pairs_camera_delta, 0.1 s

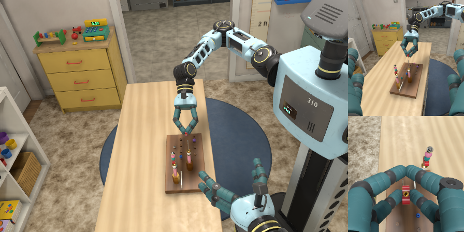R 43 50 1037, 1 98 -18, -99 3 10, 0, tips 19 -6 130, 19 6 130, -19 10 132, -19 -10 132. L 128 134 645, -27 -53 80, 96 -18 20, 112, tips 19 66 131, 19 -66 131, -19 -66 131, -19 66 131. Base. Camera 943, -9 -75 -66

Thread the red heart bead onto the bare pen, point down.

R: position x=+3 y=+14 z=-21 rotation rx=-0.9 ry=-2.1 rz=-2.0 thumb thumb_x=+0 thumb_y=+3 thumb_z=-2 index index_x=+0 index_y=-6 index_z=-3 middle middle_x=+0 middle_y=-11 middle_z=-5 ring ring_x=+0 ring_y=+10 ring_z=-5 | L: position x=+0 y=+0 z=+0 | base forward=+0 left=+0 turn_left=+0.0
